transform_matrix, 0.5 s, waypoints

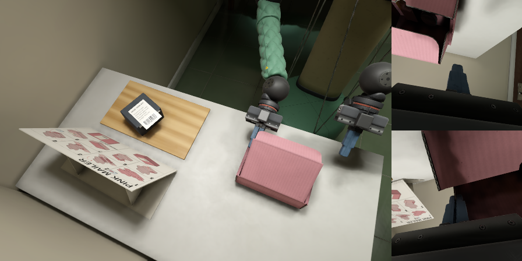R 774 -121 908, 96 10 -27, -10 99 3, 2. L 701 115 992, 80 10 -59, -13 99 -1, 0. Base. Camera 1110 -48 1671, -34 -31 -89, -54 84 -9
right matrix: -0.274 -0.096 0.957 0.774 0.004 0.995 0.101 -0.121 -0.962 0.032 -0.272 0.908; gripper: 0.002
left matrix: -0.582 -0.127 0.803 0.701 -0.084 0.992 0.095 0.115 -0.809 -0.012 -0.588 0.992; gripper: 0.000
base: 0.000 0.000 0.000

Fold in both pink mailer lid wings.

right matrix: -0.271 -0.095 0.958 0.774 0.008 0.995 0.101 -0.121 -0.962 0.035 -0.269 0.908; gripper: 0.000
left matrix: -0.800 -0.087 0.594 0.772 -0.114 0.993 -0.007 0.046 -0.590 -0.073 -0.804 1.011
